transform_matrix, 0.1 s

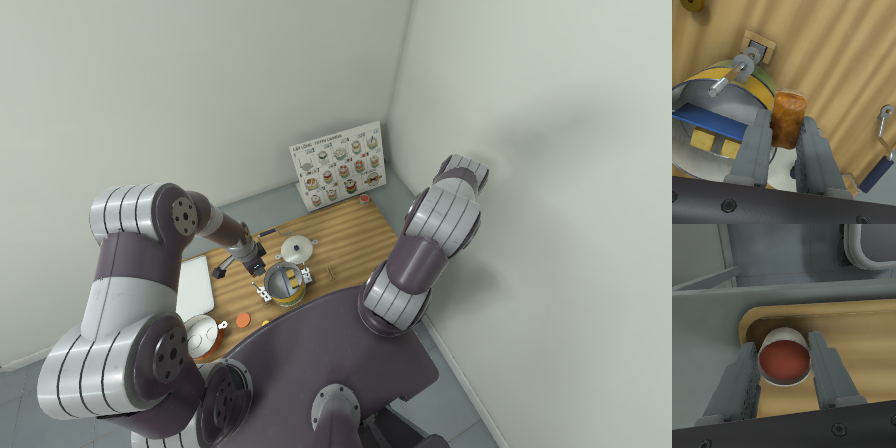R 203 -445 34, -1 0 -100, -9 100 0, 43. L 371 70 163, 0 1 -100, 98 20 0, 24. Base. Camera 3 -33 887, 47 -24 -85, -45 -89 0
right matrix: -0.996 -0.089 -0.008 0.203 -0.089 0.996 0.002 -0.445 0.008 0.002 -1.000 0.034; gripper: 0.043
left matrix: -0.195 0.981 0.002 0.371 0.981 0.195 0.005 0.070 0.005 0.003 -1.000 0.163; gripper: 0.024
base: 0.000 0.000 0.000

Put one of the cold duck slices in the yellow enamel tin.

right matrix: -0.996 -0.089 -0.008 0.203 -0.089 0.996 0.002 -0.445 0.007 0.002 -1.000 0.034; gripper: 0.039
left matrix: -0.022 1.000 -0.002 0.341 1.000 0.022 -0.001 0.038 -0.001 -0.002 -1.000 0.160; gripper: 0.023
